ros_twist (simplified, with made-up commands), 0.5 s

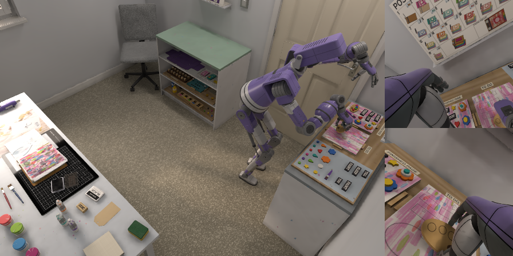R 491 63 84, 0 0 -100, 98 -20 0, 36, tips 15 11 124, 15 80 125, 6 44 67, -10 41 59. L 477 162 399, 0 0 -100, -100 0 0, 96, tips 15 12 123, 21 -106 124, 4 -106 125, -13 -107 122. Base. Camera 321 -1618 1440, -37 59 -72, 84 54 1

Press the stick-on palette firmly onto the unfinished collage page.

right_twist: {linear: {x: -0.023, y: 0.091, z: -0.045}, angular: {x: 0.00, y: 0.00, z: 0.00}}
right_gripper: {position: 0.021}
right_thumb: {thumb_x: 0.000, thumb_y: 0.000, thumb_z: 0.000}
right_index: {index_x: 0.000, index_y: 0.000, index_z: 0.000}
right_middle: {middle_x: 0.000, middle_y: 0.000, middle_z: 0.000}
right_ring: {ring_x: 0.000, ring_y: 0.000, ring_z: 0.000}
left_twist: {linear: {x: 0.000, y: 0.000, z: 0.000}, angular: {x: 0.00, y: 0.00, z: 0.00}}
left_gripper: {position: 0.096}
left_thumb: {thumb_x: 0.000, thumb_y: 0.000, thumb_z: 0.000}
left_index: {index_x: 0.000, index_y: 0.000, index_z: 0.000}
left_middle: {middle_x: 0.000, middle_y: 0.000, middle_z: 0.000}
left_ring: {ring_x: 0.000, ring_y: 0.000, ring_z: 0.000}
cmd_vel: {linear: {x: 0.000, y: 0.000}, angular: {z: 0.000}}
